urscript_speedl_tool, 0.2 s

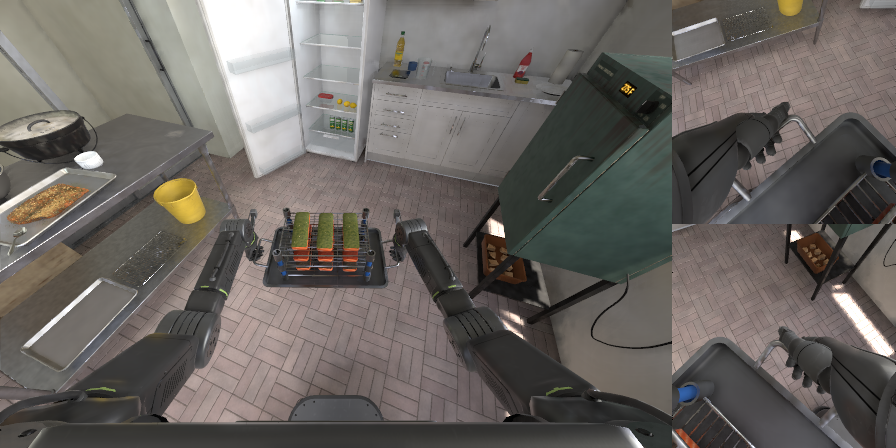R 177 679 468, -63 74 23, 78 61 17, 0, tips 53 81 67, 19 67 86, 4 60 87, -11 57 83, -26 55 73. L -245 680 470, 63 74 22, 77 -61 -18, 0, tips 54 -81 67, 19 -67 86, 4 -59 86, -11 -57 83, -27 -56 74. Base. Head 0 49. Camera 756, 0 76 65, 100 0 0

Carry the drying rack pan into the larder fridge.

speedl(in_tool([-0.003, -0.001, -0.004, 0.00, 0.00, 0.00]), a=5) # right
rq_move(255) # right
set_thumb([0.000, 0.000, 0.000]) # right
set_index([0.000, 0.000, 0.000]) # right
set_middle([0.000, 0.000, 0.000]) # right
set_ring([0.000, 0.000, 0.000]) # right
set_little([0.000, 0.000, 0.000]) # right
speedl(in_tool([-0.003, 0.004, -0.002, 0.00, 0.00, 0.00]), a=5) # left
rq_move(255) # left
set_thumb([0.000, 0.000, 0.000]) # left
set_index([0.000, 0.000, 0.000]) # left
set_middle([0.000, 0.000, 0.000]) # left
set_ring([0.000, 0.000, 0.000]) # left
set_little([0.000, 0.000, 0.000]) # left
set_base([0.039, 0.012, -0.01])
set_head([0.00, 0.00])
